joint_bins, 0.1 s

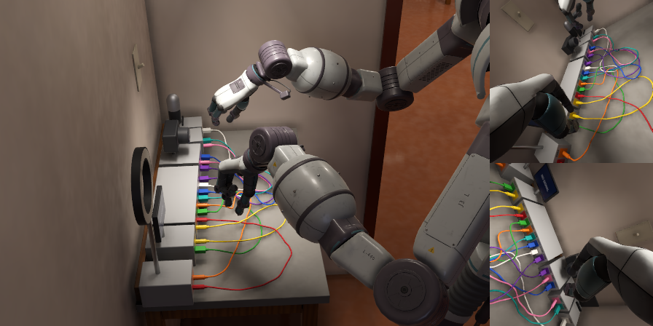R joints 35 26 -27 108 18 -73 -14, 731 -172 208, 35 -32 -88, 77 63 8, 10, tips 21 36 153, 23 80 155, 9 54 93. L joints 37 43 -41 116 34 -71 12, 624 169 165, 12 17 -98, -82 57 -1, 10, tips 21 -37 153, 23 -79 155, 9 -54 93. Torso joints 564. Base. Camera 327 1274 1084, 19 -80 -57, -98 -21 -4

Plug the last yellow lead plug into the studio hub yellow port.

128 128 128 128 128 128 128 23 128 128 128 128 128 128 128 128 128 128 128 128 128 128 128 128 20 128 128 128 128 128 128 128 128 128 128 128 128 128
